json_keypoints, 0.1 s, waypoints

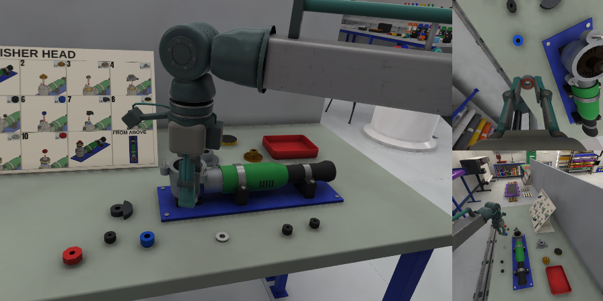R 777 -440 108, 0 -1 -100, -38 -93 1, 25. Base. Camera 846 -4 403, -25 -86 -44, -97 25 7
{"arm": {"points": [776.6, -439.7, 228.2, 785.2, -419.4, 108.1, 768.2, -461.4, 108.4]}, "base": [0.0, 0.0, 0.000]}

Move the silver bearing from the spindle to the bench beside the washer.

{"arm": {"points": [777.0, -438.8, 166.2, 785.0, -418.9, 46.2, 769.0, -459.1, 46.3]}, "base": [-0.6, 0.0, 0.000]}
